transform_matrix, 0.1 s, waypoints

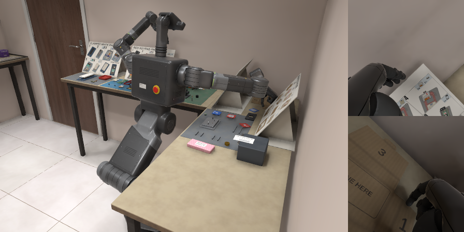R 523 -490 12, -7 0 -100, 20 -98 -1, 34, tips 15 14 122, 15 81 121, 7 45 63, -10 42 56, -22 41 51. L 507 377 322, 0 0 -100, -100 0 0, 96, tips 15 12 123, 21 -106 124, 4 -106 125, -13 -107 122, -28 -104 102. Base. Camera -1017 -893 633, 72 55 -43, 61 -80 0
right matrix: 0.977 0.204 -0.068 0.523 0.204 -0.979 0.000 -0.490 -0.067 -0.014 -0.998 0.012; gripper: 0.034; thumb: 0.015 0.014 0.122; index: 0.015 0.081 0.121; middle: 0.007 0.045 0.063; ring: -0.010 0.042 0.056; little: -0.022 0.041 0.051
left matrix: 0.000 -1.000 -0.002 0.507 -1.000 0.000 0.000 0.377 0.000 0.002 -1.000 0.322; gripper: 0.096; thumb: 0.015 0.012 0.123; index: 0.021 -0.106 0.124; middle: 0.004 -0.106 0.125; ring: -0.013 -0.107 0.122; little: -0.028 -0.104 0.102
base: 0.000 0.000 0.000

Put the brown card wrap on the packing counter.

right matrix: 0.977 0.202 -0.071 0.526 0.202 -0.979 -0.004 -0.493 -0.070 -0.010 -0.997 0.022; gripper: 0.019; thumb: 0.016 0.023 0.119; index: 0.017 0.070 0.119; ring: -0.010 0.043 0.056; little: -0.021 0.041 0.051
left matrix: 0.000 -1.000 -0.001 0.508 -1.000 0.000 0.000 0.376 0.000 0.001 -1.000 0.322
base: 0.001 0.000 0.000
